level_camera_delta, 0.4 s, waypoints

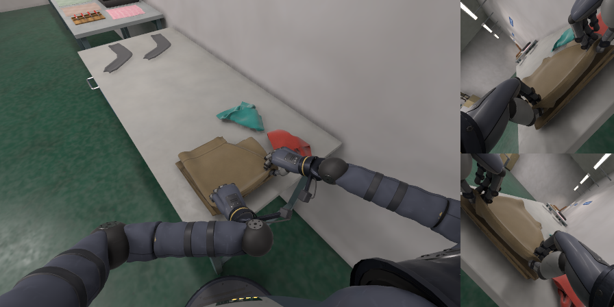R 141 592 390, -22 93 28, -75 -35 56, 5, tips 20 37 123, 20 58 126, 3 55 126, -14 57 123, -30 59 111. L -9 591 273, -21 93 29, 34 35 -87, 4, tips 14 -38 123, 22 -56 126, 4 -58 127, -13 -56 122, -29 -60 111. Base. Head -12 52. Camera 1453, 0 79 62, 100 0 0

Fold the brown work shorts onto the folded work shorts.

R507481491498500499534t494483501i501516499m501518500r501516499l502515498 L507481490499501499534t501517501i499483499m500485499r501483500l501485498 B500500500 E500500
